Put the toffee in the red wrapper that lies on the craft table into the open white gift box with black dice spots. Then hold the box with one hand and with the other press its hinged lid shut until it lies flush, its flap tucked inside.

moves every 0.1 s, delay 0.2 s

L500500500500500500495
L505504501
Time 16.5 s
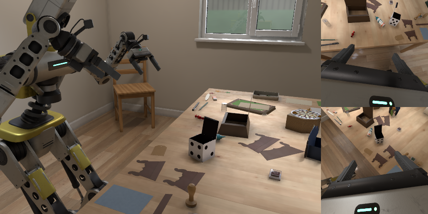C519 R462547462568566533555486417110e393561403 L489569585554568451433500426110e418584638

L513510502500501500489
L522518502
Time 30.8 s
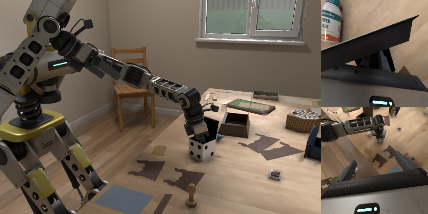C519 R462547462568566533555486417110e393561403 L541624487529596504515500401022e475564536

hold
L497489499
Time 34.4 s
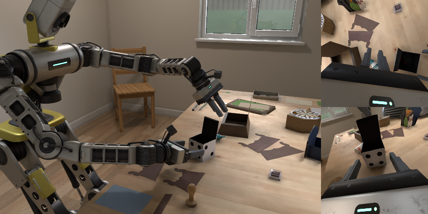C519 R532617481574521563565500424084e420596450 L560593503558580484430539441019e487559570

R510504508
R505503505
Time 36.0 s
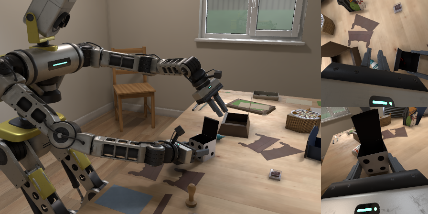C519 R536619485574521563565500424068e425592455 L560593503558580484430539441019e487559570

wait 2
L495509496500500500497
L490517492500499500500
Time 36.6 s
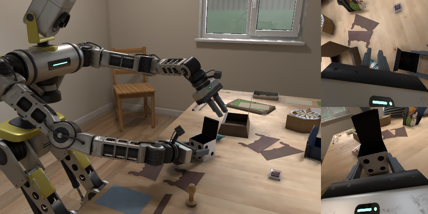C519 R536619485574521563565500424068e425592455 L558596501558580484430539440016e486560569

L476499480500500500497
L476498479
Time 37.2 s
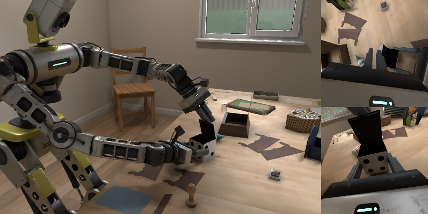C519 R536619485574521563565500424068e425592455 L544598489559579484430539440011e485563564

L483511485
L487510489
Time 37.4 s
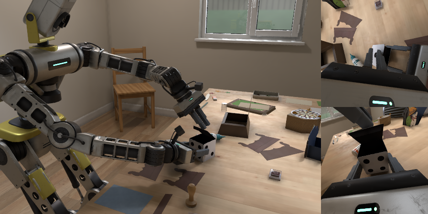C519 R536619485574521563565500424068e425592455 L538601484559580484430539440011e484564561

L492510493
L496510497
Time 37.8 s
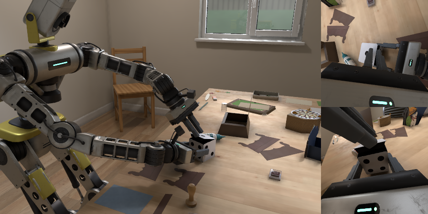C519 R536619485574521563565500424068e425592455 L534605480559580484430539440011e483567559

L504504503
L501505501
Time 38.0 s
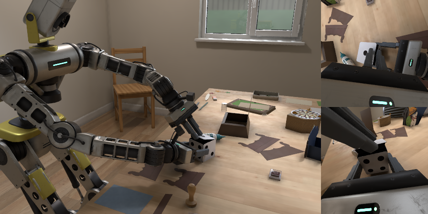C519 R536619485574521563565500424068e425592455 L535607481559580484430539440011e483567559

L500506500
L500505500
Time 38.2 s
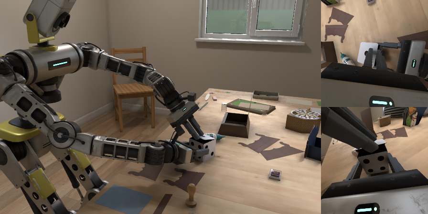C519 R536619485575521563565500424068e425592455 L535608481558580484430539440012e483567559

L500504500
L500504500
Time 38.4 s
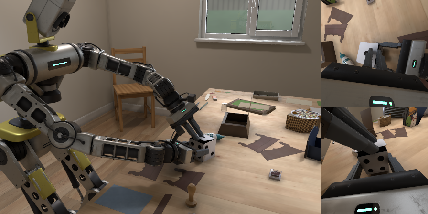C519 R536619485575521563565500424068e425592455 L535608481559579484430539440013e483568559

L499503498
L497504497
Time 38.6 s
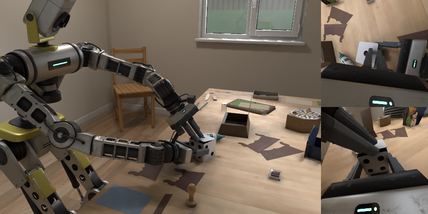C519 R536619485575521563565500424068e425592455 L535609481559579484430539440013e483568559

L497504497
L496505497
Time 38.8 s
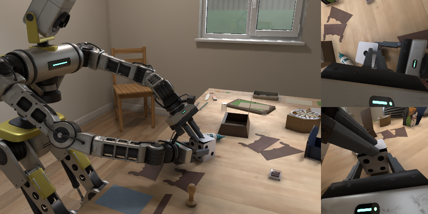C519 R536619485574521563565500424068e425592455 L535609481559579485431540440013e483568559

L497506497500500501500
hold
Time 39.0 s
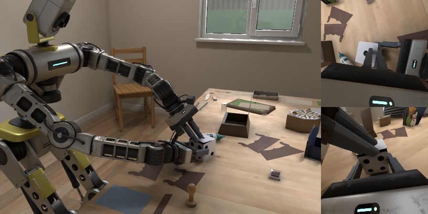C519 R536619485574521563565500424068e425592455 L535609481559579485431540440013e483568559

hold
hold
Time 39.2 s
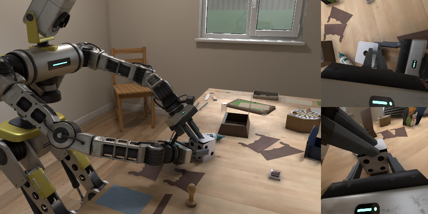C519 R536619485574521563565500424068e425592455 L535609481560579485431540440013e483568558

L497501498
L497496497
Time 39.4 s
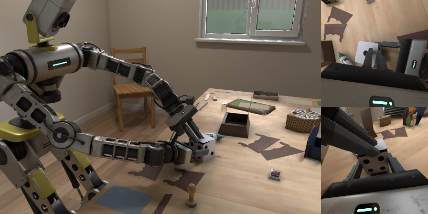C519 R536619485574521563565500424068e425592455 L535609481560579485431540440013e483568558

L498486498
L499480499
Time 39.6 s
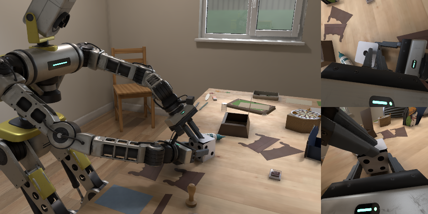C519 R536619485574521563565500424068e425592455 L534609480559579485431540440011e483568558

L500486499
hold
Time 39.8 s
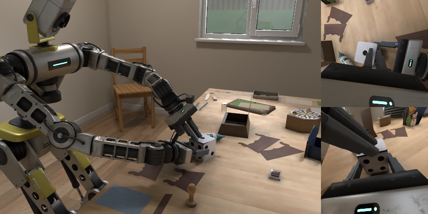C519 R536619485574521563565500424068e425592455 L534606480559580485431540440011e483566558

hold
hold
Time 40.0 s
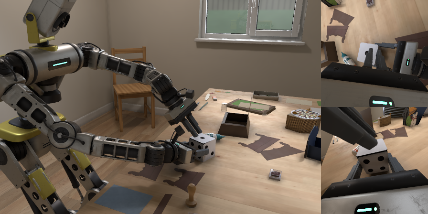C519 R536619485574521563565500424068e425592455 L534603480559580485431539440011e483565558

L500507500
L500514501501500499500
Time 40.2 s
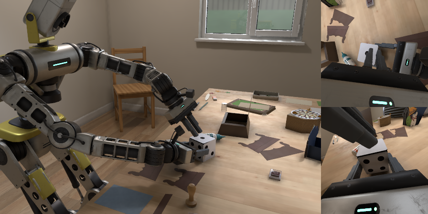C519 R536619485574521563565500424068e425592455 L534603480559580485431539440011e483565558

L500516501
L500513500
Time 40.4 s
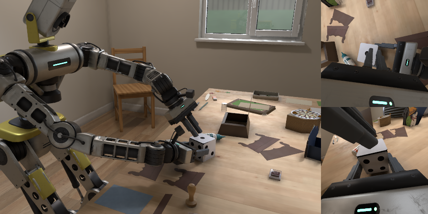C519 R536619485574521563565500424068e425592455 L534606480559579485431540440011e483567558

L500510500
L501507500
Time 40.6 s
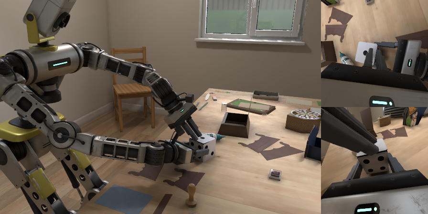C519 R536619485574521563565500424068e425592455 L534609480559579485431541440011e483568558

hold
hold
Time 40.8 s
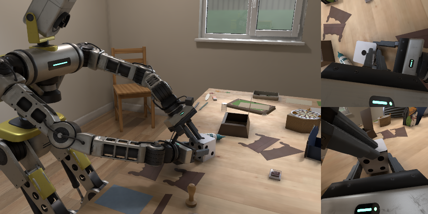C519 R536619485575521563565500424068e425592455 L534610480559579485431541440011e482568557

hold
L500492501
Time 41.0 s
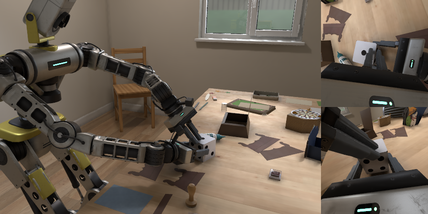C519 R536619485575521563565500424068e425592455 L534610480559579485431541440011e482568557

L499481502499501500510
L497475508495503502500
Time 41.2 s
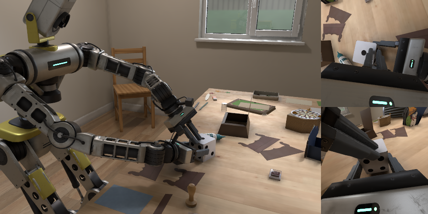C519 R536619485574521563565500424068e425592455 L534608480559579485431541440011e483568558

L493478515490506505521
L491483519487509506500
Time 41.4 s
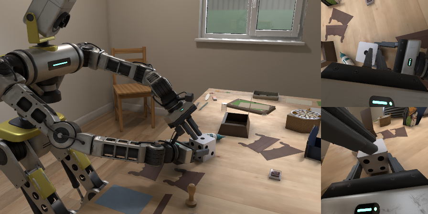C519 R536619485574521563565500424068e425592455 L533603482557580479428536440033e484566561

L489488521486510506511
L489490522486510506500
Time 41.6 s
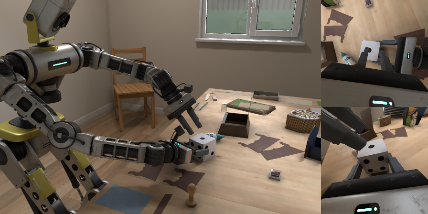C519 R536619485574521563565500424068e425592455 L531600485553579470424529442033e485567571

L489490522486510507511
L489490520487509507500
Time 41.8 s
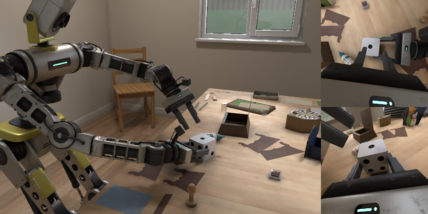C519 R536619485574521563565500424068e425592455 L528597492545577455417517446055e484568582

L490491519488508506505
L492493515490507505500
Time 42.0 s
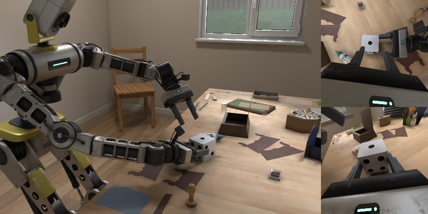C519 R536619485574521563565500424068e425592455 L525595496538575445413508451060e482569591

L495495511493505503500
hold
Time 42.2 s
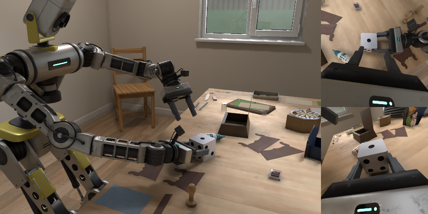C519 R536619485574521563565500424068e425592455 L524594499534572440411503454060e480570597

L500499501499501501500
hold
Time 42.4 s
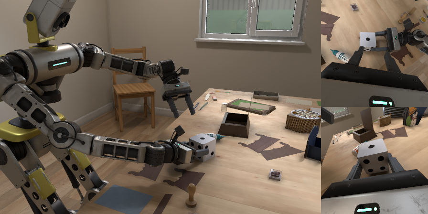C519 R536619485574521563565500424068e425592455 L524593500532571437410501455060e479570600

L500500500
R500500500500500500524
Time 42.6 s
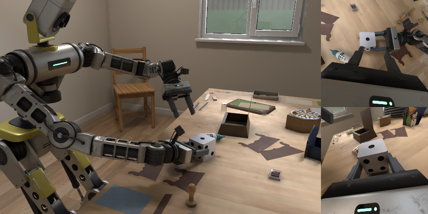C519 R536619485574521563565500424068e425592455 L524593500531571436410500456060e479570600

hold
hold
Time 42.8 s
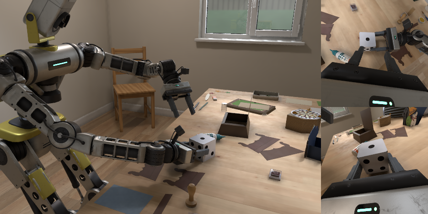C519 R536619485574521563565500424092e425592455 L524593500531571436410500456060e479570600

hold
R499499499500500500503
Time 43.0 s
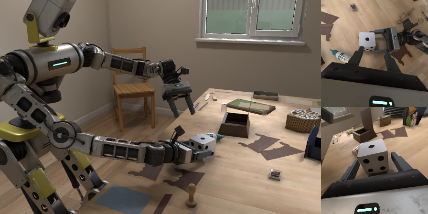C519 R536619485574521563565500424092e425592455 L524593500531571437410500456060e479570600

R493496493
R485491486500500500506
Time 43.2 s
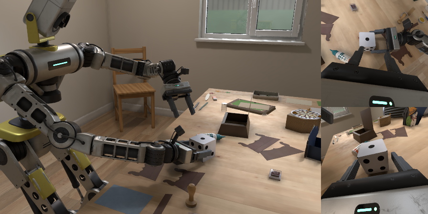C519 R536618484574521563565500424095e425592455 L524593500531571437410500456060e479570600

R478482481
R474473479500500500503
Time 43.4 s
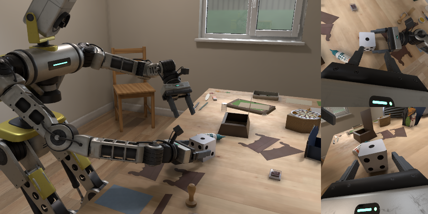C519 R533617482575521563565500424101e421595450 L524593500531571437410500456060e479570600

R477466482e476505470
R482463486
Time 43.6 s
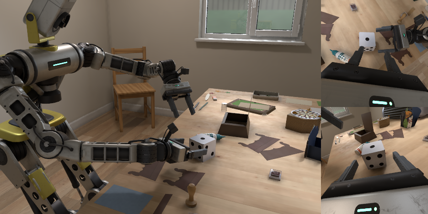C519 R527611477575521563564500423104e414597443 L524593500531571436410500456060e479570600

R489468491
R493478494
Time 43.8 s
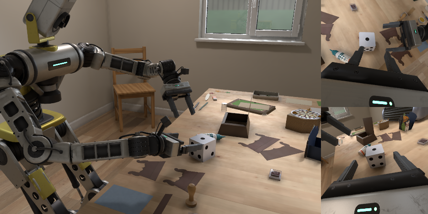C519 R522601473575521563564500423104e410597437 L524593500531571437410500456060e479570600

R497489497
R499496499500500500503
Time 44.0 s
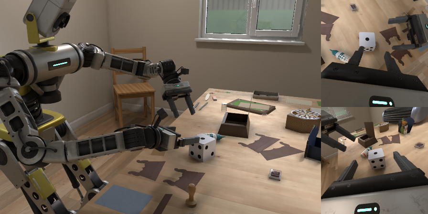C519 R521597472575521563564500424104e409596434 L524593500531571437410500456060e479570600

hold
hold
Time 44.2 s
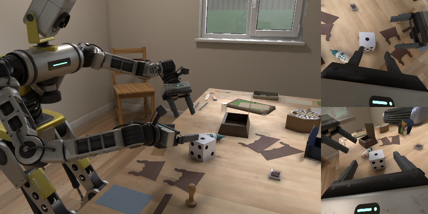C519 R521597472575522563564500423107e409596434 L524593500531571437410500456060e479570600

hold
hold
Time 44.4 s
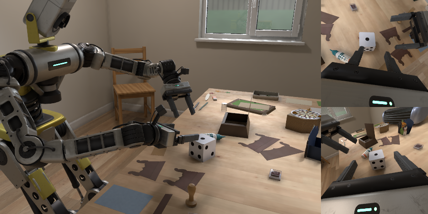C519 R521597472575522563564500423107e409596434 L524593500531571437410500456060e479570600

hold
hold
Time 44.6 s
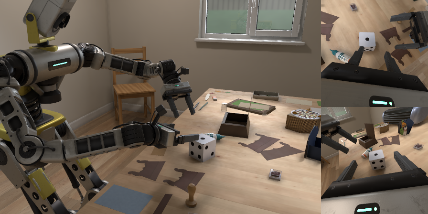C519 R521597472575521563564500423107e409596434 L524593500531571437410500456060e479570600

hold
hold
